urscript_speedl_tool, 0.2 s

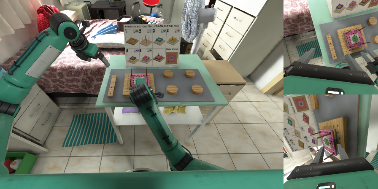R -4 465 460, -1 59 81, 1 81 -59, 46. L -223 336 511, 18 90 39, 91 -1 -41, 108. Base. Camera 558, 0 76 65, 100 0 0

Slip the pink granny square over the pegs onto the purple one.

speedl(in_tool([0.126, -0.076, -0.115, 0.01, 0.00, -0.01]), a=5) # right
rq_move(132) # right
speedl(in_tool([0.001, 0.002, 0.000, 0.00, 0.00, 0.00]), a=5) # left
rq_move(6) # left
set_base([0.000, 0.000, 0.00])
